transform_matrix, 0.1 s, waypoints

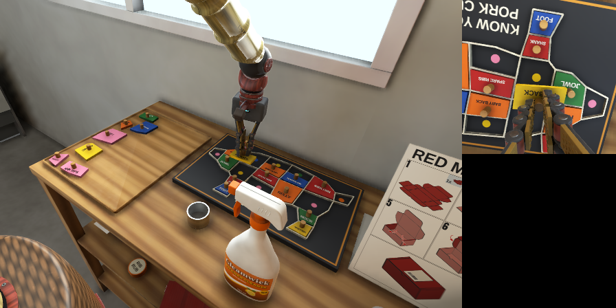R 719 109 950, -1 0 -100, -42 91 0, 11. Base. Camera 216 -310 1450, 57 54 -63, 72 -69 6
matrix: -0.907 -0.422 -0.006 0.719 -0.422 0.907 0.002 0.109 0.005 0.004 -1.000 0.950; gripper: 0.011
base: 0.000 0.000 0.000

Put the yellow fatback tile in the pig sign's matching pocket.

matrix: -0.875 -0.483 0.001 0.750 -0.483 0.875 0.004 0.089 -0.003 0.003 -1.000 0.950; gripper: 0.000
base: -0.001 0.000 0.000
